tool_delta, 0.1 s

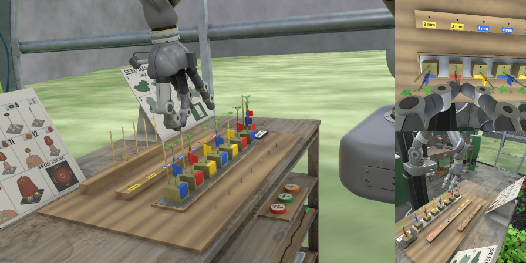R -59 197 845, 6 99 9, 47 -11 88, 0, tips 0 -13 176, 30 106 171, 0 10 178, -30 107 170. Camera 381, -2 26 96, 100 8 0

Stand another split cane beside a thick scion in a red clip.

R499500502500499500500t500503499i500500500m500494498r500501500
